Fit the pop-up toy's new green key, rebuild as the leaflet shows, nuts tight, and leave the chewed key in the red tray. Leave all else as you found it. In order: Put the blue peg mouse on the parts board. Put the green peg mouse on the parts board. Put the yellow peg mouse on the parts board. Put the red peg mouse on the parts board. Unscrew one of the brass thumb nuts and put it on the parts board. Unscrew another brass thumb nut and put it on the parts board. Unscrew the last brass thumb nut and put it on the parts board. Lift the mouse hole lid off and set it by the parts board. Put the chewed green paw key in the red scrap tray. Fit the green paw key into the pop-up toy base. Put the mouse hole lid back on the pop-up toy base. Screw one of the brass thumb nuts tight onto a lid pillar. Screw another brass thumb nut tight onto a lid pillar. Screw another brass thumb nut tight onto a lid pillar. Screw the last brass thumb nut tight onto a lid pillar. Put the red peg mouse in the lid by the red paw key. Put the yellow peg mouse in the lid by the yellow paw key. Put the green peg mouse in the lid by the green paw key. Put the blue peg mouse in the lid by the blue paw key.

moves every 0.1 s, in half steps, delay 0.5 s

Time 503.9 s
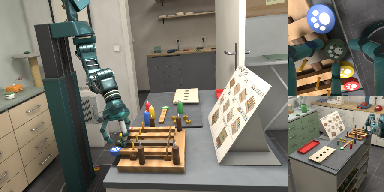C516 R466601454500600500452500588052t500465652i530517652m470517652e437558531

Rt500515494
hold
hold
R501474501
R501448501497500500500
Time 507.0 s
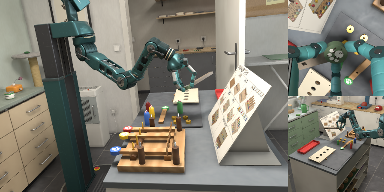C516 R544572518530595491406531515035t500473651i522513651m478513651e470565557

R591500576486472492500
R591500576483472492500
R587506574483474492500
R574526565487478493500
R560540551490482493500
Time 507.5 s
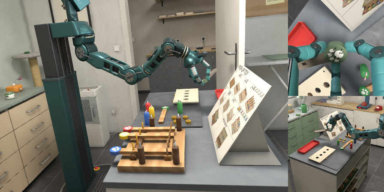C516 R568572539539591488408538486035t500473651i522513651m478513651e479562568

R533530527493490496500
hold
R500500497
hold
hold
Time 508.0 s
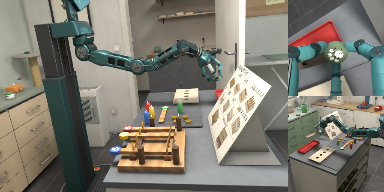C516 R590575557547587486417539461035t500473651i522513651m478513651e488552578

B502500501
B511500505
B525500512
B535501518
B535501519
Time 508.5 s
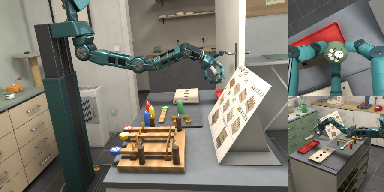C516 R593578559549586485418539457035t500473651i522513651m478513651e489550580

B524500512
hold
Rt500513495i482489491m518489491
hold
hold
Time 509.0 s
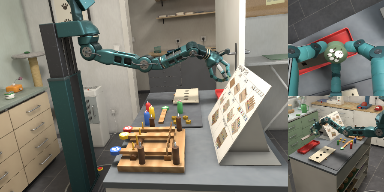C516 R605578565549586487420539454035t500473651i522513651m478513651e499550582

hold
hold
hold
Ri482488490m517490491
Ri482488490
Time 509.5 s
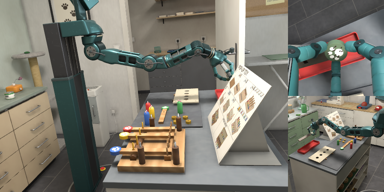C516 R609577567550586488421539453035t500473651i523513651m478513651e505550583

Ri482488490
Ri482488491 E499500
Ri482488491 E487500
Ri482488491 E461500
Ri482488491 E428500
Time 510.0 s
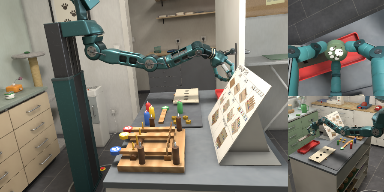C516 R610578567550586488421539454035t500473651i523513651m478513651e505550583

Ri482488491 E395500
Ri482488491 E369500
Ri482488491 E354500
Ri482488491 E350500
Ri482488491 E359500
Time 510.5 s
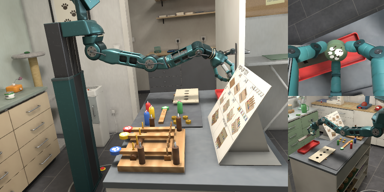C516 R610578567549586488421539454035t500473651i523513651m478513651e505550583

Ri482488490 E379500
Ri482488490 E409500
Ri482488490 E444500
Ri482487491
Ri482487491
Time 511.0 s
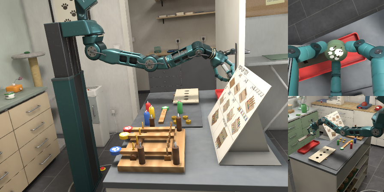C516 R610578567549586488421539454035t500473651i523513651m478513651e505550583

Ri482487491
Ri482487490
Ri482487490
Ri482487490
Ri482487490
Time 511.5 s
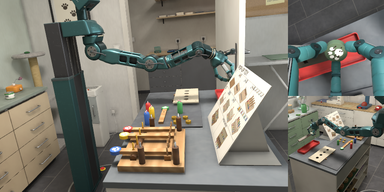C516 R610578567549586488421539454035t500473651i523513651m478513651e505550583

R500508500i482487490e500510500
R500524500i482487490e500526500
R500542500i482487490e500542500
R500552500i482487490e500548500
R500556500i482487490e498550501
R500550500i482487490e498548501
R500542500i482487490e500544500
R500528500i482487490e502538499
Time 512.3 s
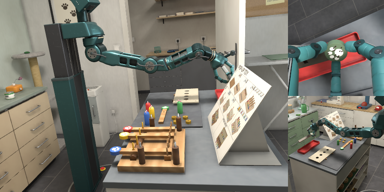C516 R610581567549586488421539454035t500473651i523513651m478513651e505553583

R500514500i482487490
Ri482487490
Ri483487490
Ri483487490
Ri483487490
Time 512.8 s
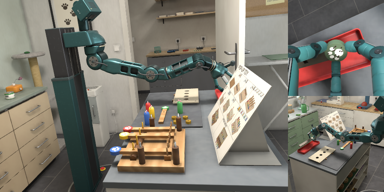C516 R610595567549586488420539454035t500473651i523513651m478513651e505565583

R500502500i483486490
R502510499i483486491
R503518497i483486491
R501514497i483486491
Ri483486491
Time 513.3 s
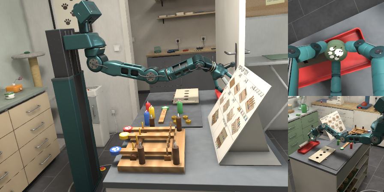C516 R610595567549586488421539453035t500473651i523513651m478513651e505568583

Ri483486491
Ri483486491
R501502502501500502500i483486490
R499508503496498506500i483486490
R497514503490496508500i483486491
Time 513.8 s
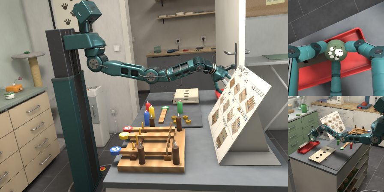C516 R610598567549586488420539453035t500473651i523513651m478513651e505568583

R497522503491496505500i483486491
R498528501i483486491
R498534501i483486490
R500532500i483486491
R500528500i483486491
R500520500i483486490
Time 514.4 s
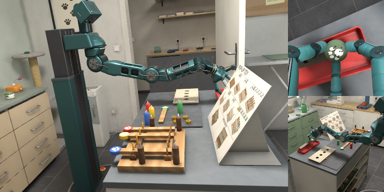C516 R610600567547587486420535451035t500473651i523513651m478513651e506566584

R498514501i483485490
Ri483485490
Ri483485490
Ri483485490
R500504500498500501500i483485490
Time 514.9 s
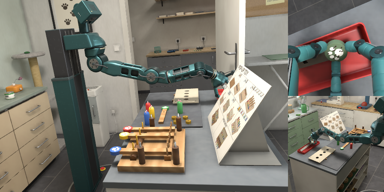C516 R610607567546587485420533450035t500473651i523513651m478512651e505568584

Rt500510497i487489493m513493494
Rt500503499i495496498m505497498
Rt500499500i501500500m499500500
Rt500499500
Rt500498500i501501500m498501500
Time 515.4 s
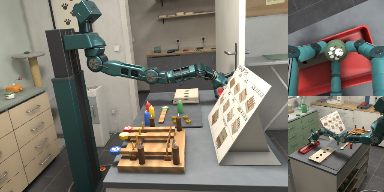C516 R610609567546587485420534450035t500474651i523513651m479512651e505568584

hold
R500502500
R500484500
R500466500t500501499m498501500
R500452500t500499500i501500500m497501501
R500454500t500497501i503502500m495503501
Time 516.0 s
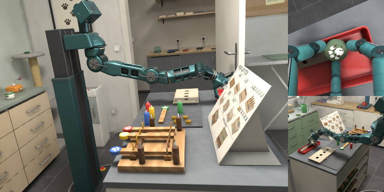C516 R610609567546588485420533450039t500471652i525515652m478513651e506568584

R500470500t500495501i504503500m495503501
Rm496503501
Rt500497500
hold
hold
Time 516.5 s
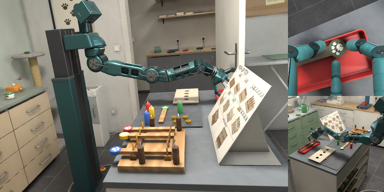C516 R610602567546588484420533450042t500471651i526515652m475514651e506567584

hold
R500498500
R500492500e500494500
R500484500e500486500
R500476500e500476500
R500470500e500468500
R500464500e500464500
R500456500e500462500
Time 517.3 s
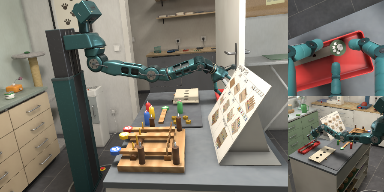C516 R610599567546587484420533450052t500465652i530517652m471517652e506565584

R498456501e500462500
R500456500e500458500
R500460500e500458500
R500456500e500458500
R500458500e500460500
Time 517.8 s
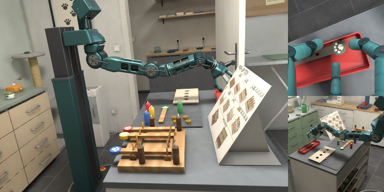C516 R610592567546587484420533450052t500465652i530517652m471517652e506559584

R500460500e500462500
R500464500e500464500
R500466500e500464500
R500462500e500462500
R500464500e500462500
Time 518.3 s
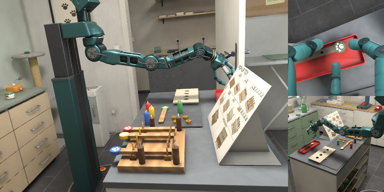C516 R610581567546587484420533450052t500465652i530517652m471517652e506548584

R500462500e500462500
R500464500e500464500
R500464500e500466500
R500466500e500466500
R500468500e498466501
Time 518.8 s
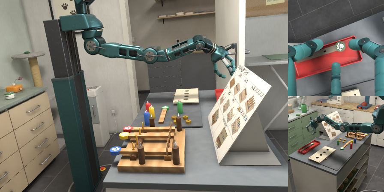C516 R610571567546588484420533450052t500465652i530517652m471517652e506538584

R500462500e500462500
R498462501e500462500
R498458501e500460500
R500458500e500458500
R500458500e500458500
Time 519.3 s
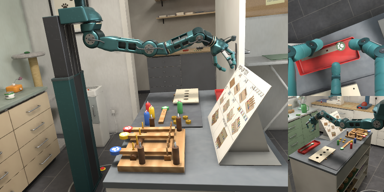C516 R610561567546587484420533450052t500465652i530517652m471517652e506529584

R500458500e500458500
R500458500e500458500
R500458500e500458500
R500458500e500458500
R500460500e500458500
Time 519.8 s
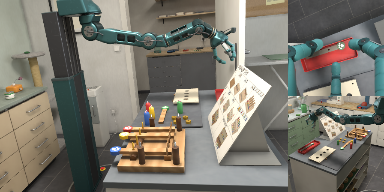C516 R610551567546587484420533450052t500465652i530517652m471517652e506518584

R500458500e500458500
R500458500e500458500
R500460500e500460500
R500460500e500460500
R500462500e500462500
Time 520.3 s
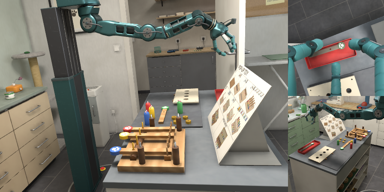C516 R610540567546587484420533450052t500465652i530517652m471517652e506507584

R500462500e500462500
R500462500e500462500
R500462500e500462500
R500466500e500464500
R500472500e498468501
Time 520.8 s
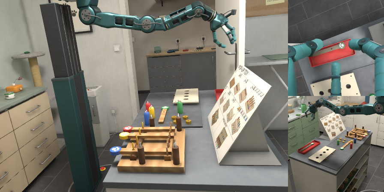C516 R610529567546587484420533450052t500465652i530517652m471517652e506496584

R500480500e498474501
R500488500e498484501
hold
hold
hold
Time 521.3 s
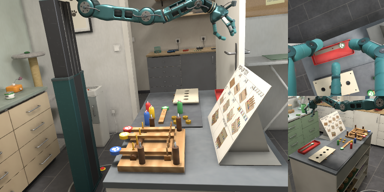C516 R610520567546587484420533450052t500465652i530517652m471517652e506486584

hold
R475534496484470504500
R450572491467436508500
R435598486456416514500
R431596487456410518500
R424598492457410522500
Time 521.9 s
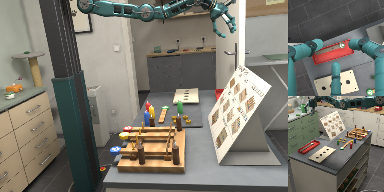C516 R610517567546587484420533450052t500465652i530517652m471517652e506483584

R419596496460410523500
R414594498462412525500
R414588498467416525500
R414584498465422515500
R414580498463426505500
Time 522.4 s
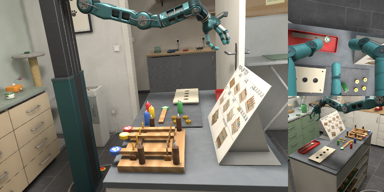C516 R598534565546587484456507410052t500465652i530517652m471517652e501493579

R411582501459426498500
R407582502454426496500
R403584504452426503500
R401582504455428512500
R403578504458430520500
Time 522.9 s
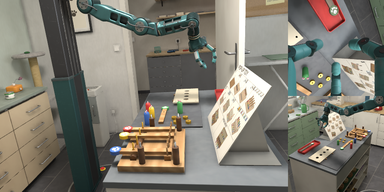C516 R577558564542590487532472409052t500465652i530517652m471517652e496503579

R401578502462432525500
R401574504471432536500
R402572506483432553500
R408568504497432567500
R418562503510436573500
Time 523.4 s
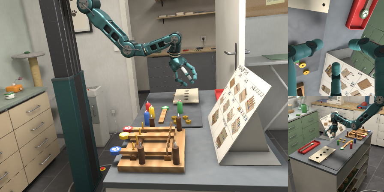C516 R553579564550585484577447463052t500465652i530517652m471517652e475530588

R443540502512456555500
R475516501507480525500
hold
hold
hold
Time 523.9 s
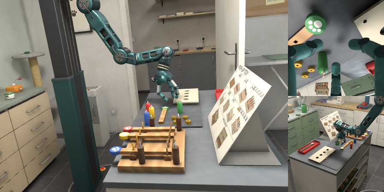C516 R526599566524597492594479528052t500465652i530517652m471517652e466536593

hold
R503500501
hold
R503500501
R500500500
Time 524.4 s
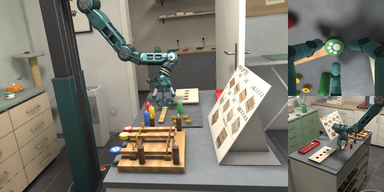C516 R518604566500600501589500546052t500465652i530517652m471517652e472533592

hold
hold
R502510495
R503520490498498501500
R503526490
